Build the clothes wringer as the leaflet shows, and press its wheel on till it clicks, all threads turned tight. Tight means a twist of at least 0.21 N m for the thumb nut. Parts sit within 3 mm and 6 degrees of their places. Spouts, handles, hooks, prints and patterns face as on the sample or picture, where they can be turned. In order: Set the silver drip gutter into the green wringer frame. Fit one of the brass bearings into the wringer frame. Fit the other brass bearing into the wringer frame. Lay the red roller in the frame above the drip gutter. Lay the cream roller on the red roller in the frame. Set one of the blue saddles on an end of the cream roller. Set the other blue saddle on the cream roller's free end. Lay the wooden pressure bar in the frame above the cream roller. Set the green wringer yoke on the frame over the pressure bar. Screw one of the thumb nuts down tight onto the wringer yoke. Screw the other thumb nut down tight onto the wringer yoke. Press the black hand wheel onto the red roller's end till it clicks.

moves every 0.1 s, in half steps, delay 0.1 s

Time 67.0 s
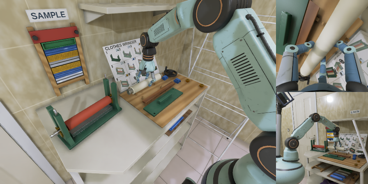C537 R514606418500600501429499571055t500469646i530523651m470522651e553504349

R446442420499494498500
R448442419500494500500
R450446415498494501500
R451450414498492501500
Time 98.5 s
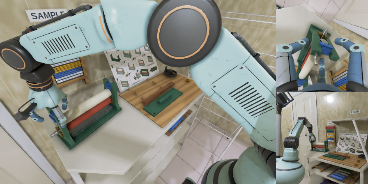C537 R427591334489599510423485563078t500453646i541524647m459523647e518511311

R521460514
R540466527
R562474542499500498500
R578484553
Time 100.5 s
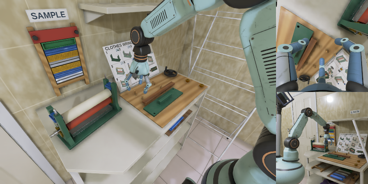C537 R506596392498600501428497570078t500453646i541524647m459523647e555490331

R577528567500502497500
R577526567499502498500
R575526565
R573528562
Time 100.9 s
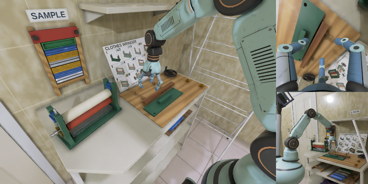C537 R523602407499600500429500570078t500453646i541524647m459523647e558494340

R568528559
R555526546
R537522530
R521516517
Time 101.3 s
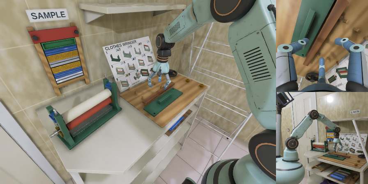C537 R536608418499600499429500570078t500453646i541524647m459523647e562499348

R508508507
hold
hold
R499514498502500499500
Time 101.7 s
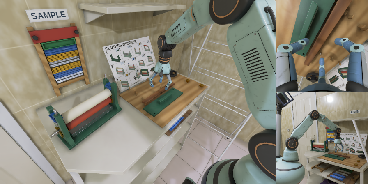C537 R538610419500600500429500570078t500453646i541524647m459523647e563500350

R499532496
R499544496
R499544498
R500540500
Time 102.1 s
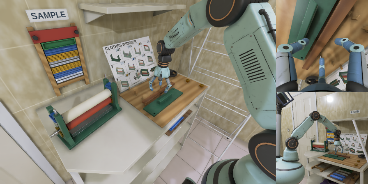C537 R538617419500600500429500570078t500453646i541524647m459523647e562502351

R500530500
R500516500
R500504500
hold
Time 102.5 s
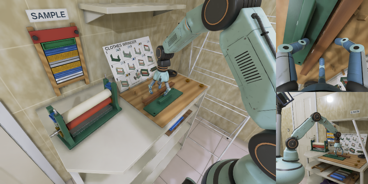C537 R538622419500600500429500570078t500453646i541524647m459523647e561505354

hold
Rt500511500i492495500m508495500
Rt500507503i495497502m505498502
Rt500507502i495497502m505498502
Rt500509501i495497502m505497502
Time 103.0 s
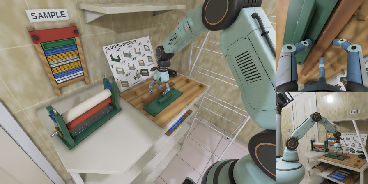C537 R538622419500600501429500570066t500460648i536521648m464521648e561505354

Rt500512499i494497501m506496501
Rt500512500i493496501m507496501
Rt500512499i493496500m507496500
Rt500511499i492496500m508495500
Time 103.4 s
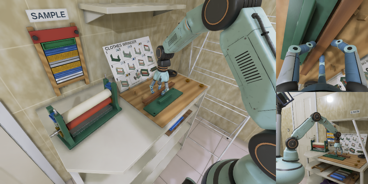C537 R538622419500600501429500570048t500473648i530517650m470518650e561505354

Rt500514497i492495499m508494499
Rt500516495i493494499
Rt500519492i496494499m505494498
Rt500519491i497493499
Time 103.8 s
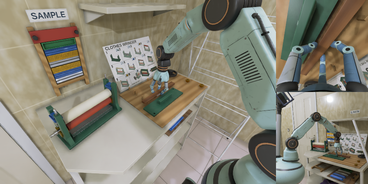C537 R538622419500600501429500570042t500478649i526519650m473519651e561504354

R500498500t500519491m503493499
R500484500t500519490i498492499
R496464498
R487446490
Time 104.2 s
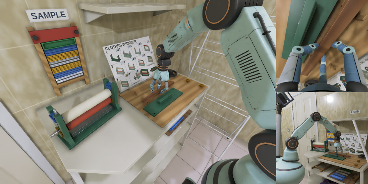C537 R538619419500600501429500570042t500482647i527522651m473522651e561504353

R472436478
R452434462500498500500
R437438450501496502500
R428442445
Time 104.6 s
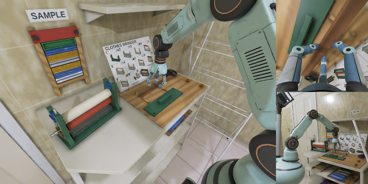C537 R530606413500600501428499570042t500483646i527523651m473523651e561498346

R425446445501498502500
R422452444503498503500
R421454443503498503500
R419454444503496503500
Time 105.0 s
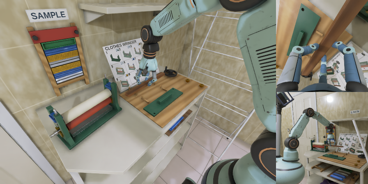C537 R513595401498600503427497568042t500483646i527523651m473523651e558492336

R418454445501496504500
R419458447501496504500
R416458447
R416458447503496503500
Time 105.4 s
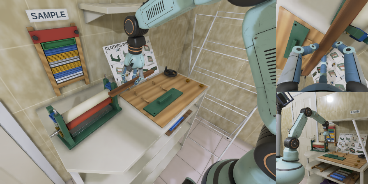C537 R495585389496600505425494566042t500483646i527523651m473523651e554489329

R415460448503496503500
R415462448502496506500
R413464449502496506500
R413468449503496503500
